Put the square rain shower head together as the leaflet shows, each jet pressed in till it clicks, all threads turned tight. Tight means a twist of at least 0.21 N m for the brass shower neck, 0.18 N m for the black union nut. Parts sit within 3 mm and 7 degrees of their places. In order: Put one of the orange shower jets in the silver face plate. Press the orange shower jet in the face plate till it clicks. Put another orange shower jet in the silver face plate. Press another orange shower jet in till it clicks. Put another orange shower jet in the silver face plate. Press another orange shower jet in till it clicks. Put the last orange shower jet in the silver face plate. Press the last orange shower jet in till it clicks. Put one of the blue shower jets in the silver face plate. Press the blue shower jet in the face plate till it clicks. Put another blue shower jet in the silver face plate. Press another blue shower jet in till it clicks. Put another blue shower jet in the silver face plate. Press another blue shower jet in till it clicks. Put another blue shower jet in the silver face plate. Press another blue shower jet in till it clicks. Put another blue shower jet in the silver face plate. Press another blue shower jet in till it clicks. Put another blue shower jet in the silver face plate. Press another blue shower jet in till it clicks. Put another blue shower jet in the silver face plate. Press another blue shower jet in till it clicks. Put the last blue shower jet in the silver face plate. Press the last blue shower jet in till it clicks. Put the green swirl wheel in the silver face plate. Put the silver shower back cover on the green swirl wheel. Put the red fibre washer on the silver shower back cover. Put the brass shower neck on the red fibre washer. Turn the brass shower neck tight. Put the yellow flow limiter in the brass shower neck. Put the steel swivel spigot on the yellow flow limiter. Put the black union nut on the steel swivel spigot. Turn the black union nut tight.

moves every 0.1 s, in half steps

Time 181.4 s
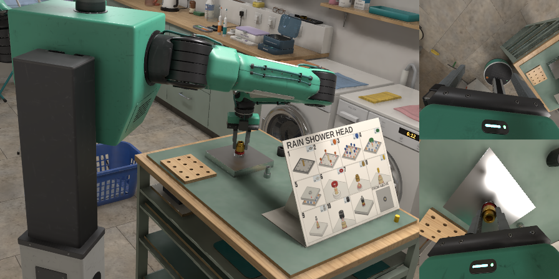C525 R542697663500600500600500491031e583609586 L398614711500600501597500474110e319571660

R497498497500614500500
R497498495500612502500e497510503
R497498495500612502500
R497498495500612502500
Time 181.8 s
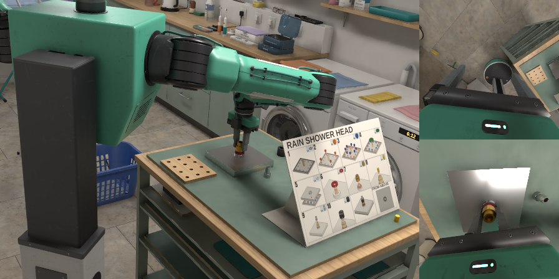C525 R542697663501600500561499421031e583612585 L398614711500600501597500474110e319571660

R497498497500612502500
R497498497500614502500
R497498497500614502500e495512503
R497498497500612500500
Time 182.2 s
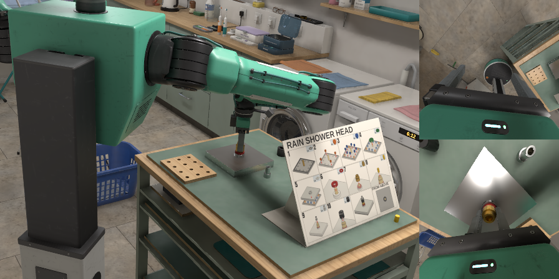C525 R542697663500600500483500401031e583614584 L398614711500600501597500474110e319571660

R497498497500612500500
R497498497500584500500
R497498497500540500500
hold
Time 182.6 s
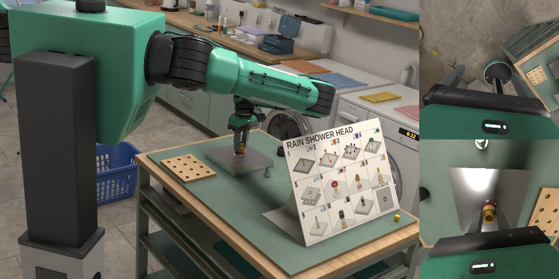C525 R542697663501600500432500427031e583616583 L398614711500600501597500474110e319571660

hold
R497498497500500500510
R497498497500500500509
hold
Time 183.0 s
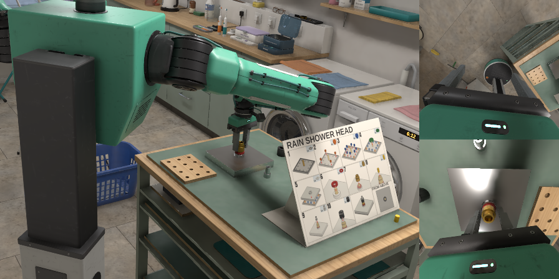C525 R541697663500600499431500427040e582616583 L398614711500600501597500474110e319571660

hold
R500498498500490500500 L500498498
R500498498500452500500
R500498498500416500500e500486510
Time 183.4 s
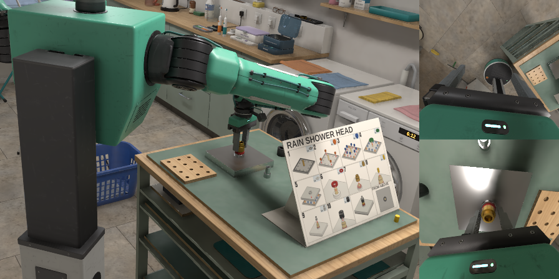C525 R541697663500600499442500418040e582616583 L398614711500600501597500474110e319571660

R500498498500398500500
R500496498500396500500
R500498498500396500500
R500498498500394500500
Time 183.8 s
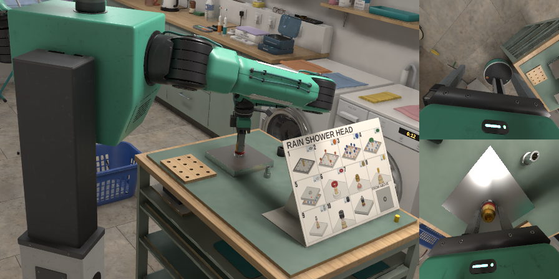C525 R541697663500600499513499401040e583613584 L398614711500600501597500474110e319571660

R500498498500394502500e498488511
R500498498500394502500
R500498498502394500500
R500498498502396500500
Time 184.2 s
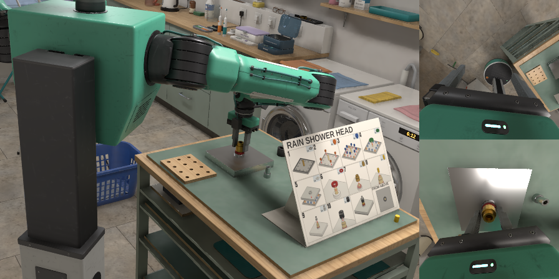C525 R541697663500600499579500439040e583611585 L398614711500600501597500474110e319571660

R500498498500396500500
R500498498500394500500e498488511
R500498498500394500500
R500496498500396500500
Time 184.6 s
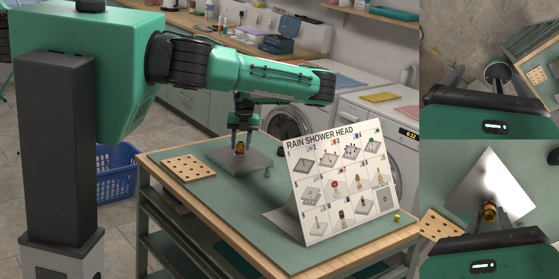C525 R542697663500600499599500511040e583609586 L398614711500600501597500474110e319571660

R498498498500396500500
R498498498502394500500
R500498498500394500500e498492509
R502498498500394500500
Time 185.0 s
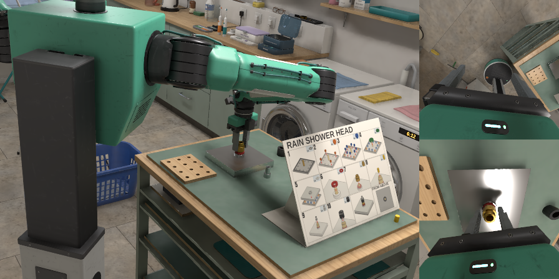C525 R541697663500600499564500577040e583607587 L398614711500600501597500474110e319571660

R500498500500396500500
R500498498500396500500e498490509
R498498498500394500500
R498498498500396500500
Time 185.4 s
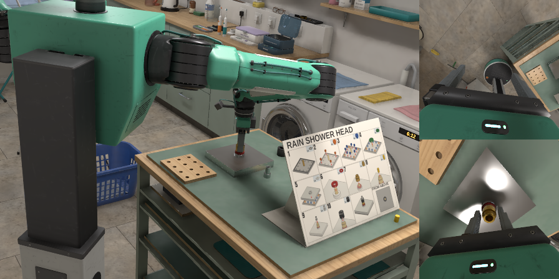C525 R541697663500600500493500600040e583605588 L398614711500600501597500474110e319571660

R499498496500396500500
R500498498500394500500e498490509
R500498498500396500500
R500498498500396500500
